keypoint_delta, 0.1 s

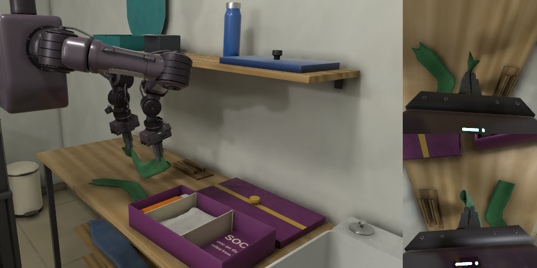R -149 474 1293, 12 98 13, -71 18 -68, 2. L -289 473 1427, 13 98 15, 68 -20 70, 2. Base. Camera 607, 1 28 96, 100 -2 0

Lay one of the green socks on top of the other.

R480503491499497511509498514 L466504476498500508507499512 B500500500
